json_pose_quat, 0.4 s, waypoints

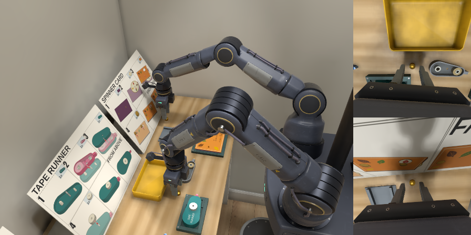R 644 -295 38, 0 -1 -100, 0 -100 1, 38. L 484 111 37, 0 0 -100, -10 -100 0, 38. Base. Camera 257 795 955, 23 -74 -63, -97 -25 -5
{"right": {"position": [0.644, -0.295, 0.038], "rotation": [0.004, 1.000, -0.001, 0.000], "gripper": 0.038}, "left": {"position": [0.484, 0.111, 0.037], "rotation": [0.000, 0.999, -0.049, 0.000], "gripper": 0.038}, "base": [0.000, 0.000, 0.000]}

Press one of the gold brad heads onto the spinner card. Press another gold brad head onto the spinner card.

{"right": {"position": [0.643, -0.296, 0.025]}, "left": {"position": [0.481, 0.110, 0.029], "gripper": 0.039}}
